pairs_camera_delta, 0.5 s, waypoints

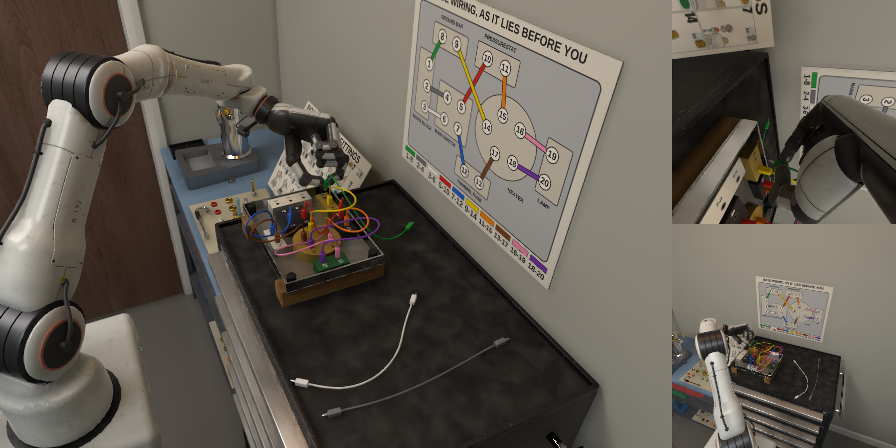R -17 -84 1162, 33 92 -22, 91 -25 33, 0, tips 25 52 154, 26 79 157, 9 62 95, -14 59 85, -30 57 77. Base. Camera 740, 0 -80 -60

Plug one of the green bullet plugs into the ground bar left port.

position x=-1 y=+10 z=+9 thumb thumb_x=+1 thumb_y=+5 thumb_z=-2 index index_x=+1 index_y=-5 index_z=-3 middle middle_x=+0 middle_y=+1 middle_z=-1 ring ring_x=+0 ring_y=+1 ring_z=-2 little little_x=+0 little_y=+1 little_z=-1 | base forward=+0 left=+0 turn_left=+0.0
